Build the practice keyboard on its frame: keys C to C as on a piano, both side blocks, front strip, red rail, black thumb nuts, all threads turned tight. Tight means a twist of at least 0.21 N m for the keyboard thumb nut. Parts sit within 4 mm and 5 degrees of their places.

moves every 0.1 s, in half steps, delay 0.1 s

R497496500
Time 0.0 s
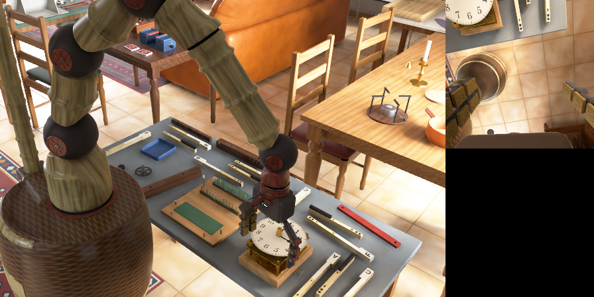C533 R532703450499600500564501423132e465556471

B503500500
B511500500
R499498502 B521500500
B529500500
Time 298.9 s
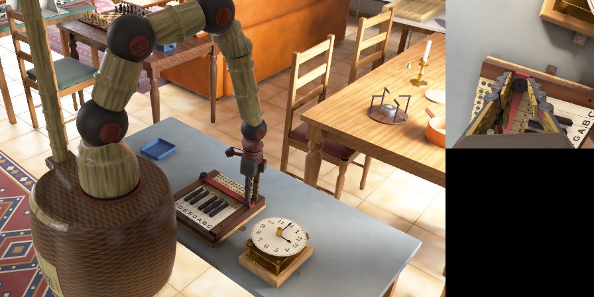C533 R528754561500600500453499412025e495587542

R501496498498612499500
R501496498498612499500
R501496498498614499500
R501496498498614499500
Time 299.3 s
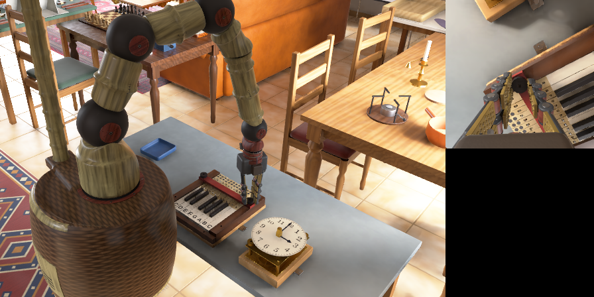C533 R528754561499600499403499474025e495587542

R501496498498612499510
R501496498498612499500
R500496497498606499500
R500496497498568499500
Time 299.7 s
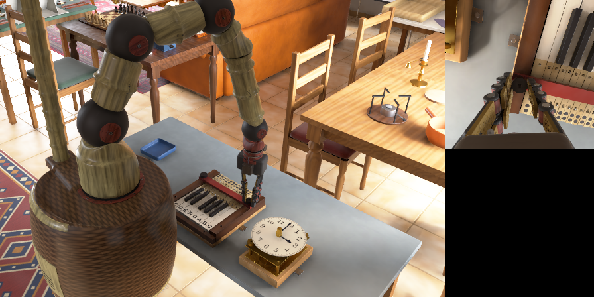C533 R528754561499600499415500553025e495588542

R500498497500526500500
R498498499500504500500
R498498499
hold
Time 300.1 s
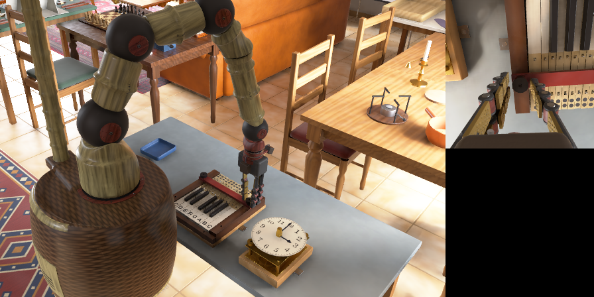C533 R529754561499600499428500569035e495588541

hold
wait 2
R497496498
hold
hold
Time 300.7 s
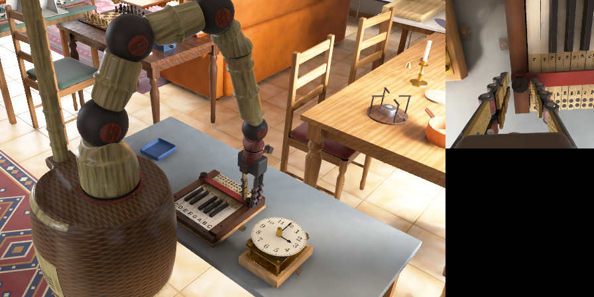C533 R528754561499600499428500569035e495588541

hold
R500498497500454500500
R500498497500408500500
R498496499500388500500
R498496499500388500500
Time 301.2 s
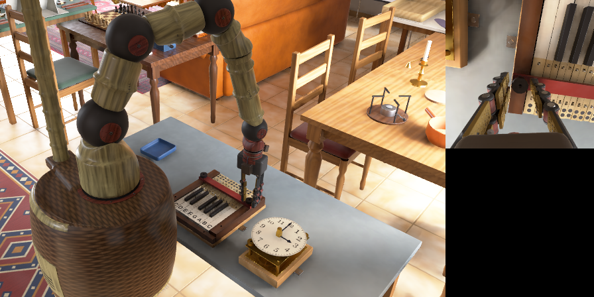C533 R528754561499600499410500543035e495588542

R498496499500388500500
R498498499502388501500
R498498499502388501500
R500498497500386500500
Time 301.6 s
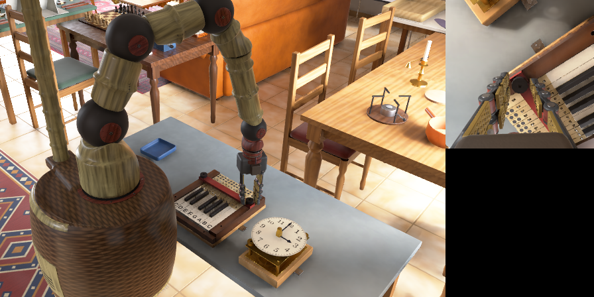C533 R528754561500600499407500463035e495587542

R500496497500386500500
R498496499500388500500
R498496499500388500500
R498498499500386500500
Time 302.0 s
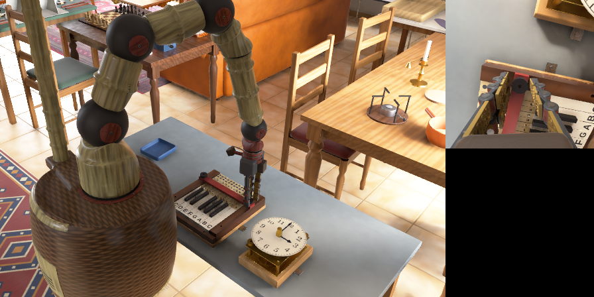C533 R528754561500600500464500407035e495587541

R500498497500386500500
R500498497500388500500
R498496499500388500500
R498496499500386500500
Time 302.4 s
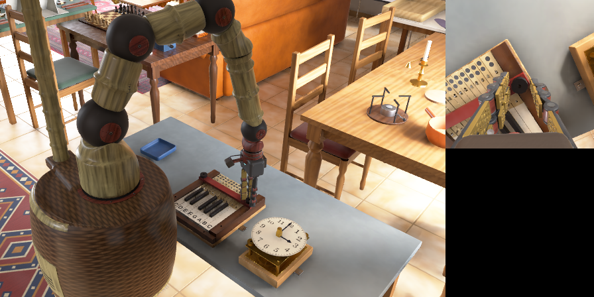C533 R528754561500600500544500410035e495587541

R498496499500386500500
R498498499500388500500
R498498499500388500500
R500498497500386500500
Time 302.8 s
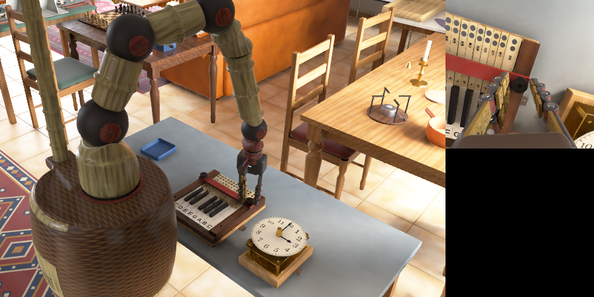C533 R528754561500600500596500471035e495587541

R500496497500386500500
R498496499500388500500
R498496499500388500500
R498498499500386500500
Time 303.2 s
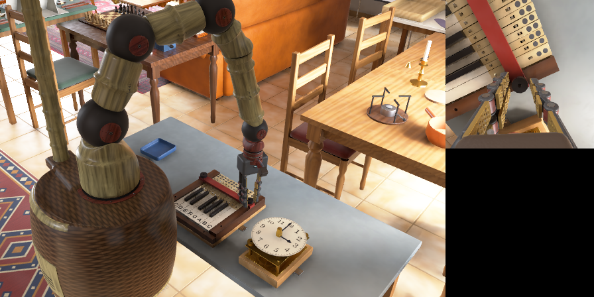C533 R528754561499600500587501550035e495587541

R498498499500386500500
R498498499500388500465
R498496499500388500500
R498496499500402500500
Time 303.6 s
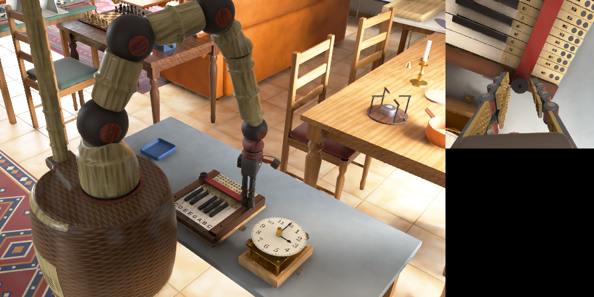C533 R528754561499600499522501598035e495587542

R498496499500478500500
R500498497500562500500
R500498497500604500500
R500498497500614500500
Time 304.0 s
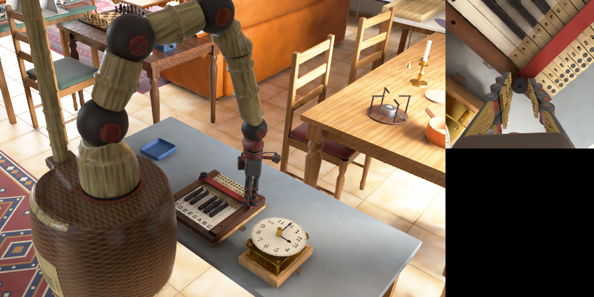C533 R528754561499600499503501600026e495587542

R500498497501614498500
R500498497500614500500
R500498497500614500500
R500498497500614500500
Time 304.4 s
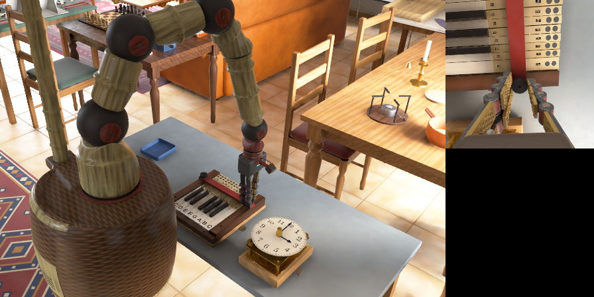C533 R528754561499600500575501566025e495587541

R500498497500612500500
R500498497500612500500
R500498497500614500500
R498498499500614500500
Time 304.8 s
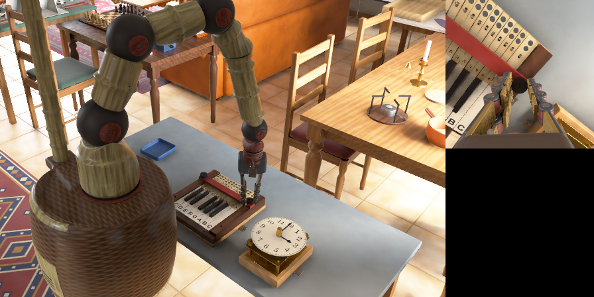C533 R528754561499600500599501490025e495587541

R498498499500612500500
R498498499500612500500
R498498499500614500500
R498498499500614500500
